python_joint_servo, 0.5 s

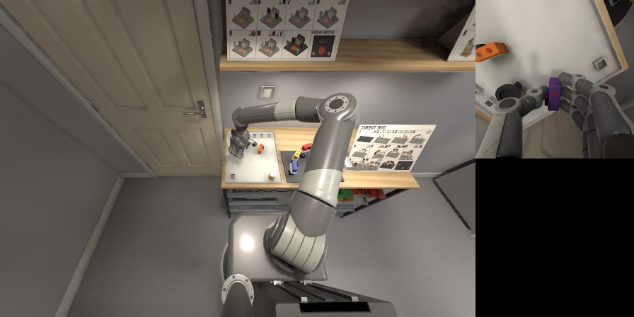R joints 31 67 63 103 130 -70 120, 583 136 99, -2 2 -100, -77 64 3, 20, tips 0 -22 176, 30 15 176, 0 21 179, -30 20 178. Torso joints 880. Base. Camera 11 156 896, 55 -1 -84, -1 -100 0
arm.servo_j([0.543, 1.174, 1.100, 1.799, 2.276, -1.228, 2.090])
arm.gripper.move(0.020)
arm.move_thumb(0.000, -0.022, 0.176)
arm.move_index(0.030, 0.015, 0.176)
arm.move_middle(0.000, 0.021, 0.179)
arm.move_ring(-0.030, 0.020, 0.178)
torso.move(0.880)
base.move(0.000, 0.000, 0.000)

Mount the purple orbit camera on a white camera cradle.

arm.servo_j([0.836, 1.195, 1.255, 1.857, 2.313, -1.419, 1.517])
arm.gripper.move(0.004)
arm.move_thumb(0.000, -0.015, 0.174)
arm.move_index(0.030, 0.016, 0.176)
arm.move_middle(0.000, 0.013, 0.176)
arm.move_ring(-0.030, 0.014, 0.176)
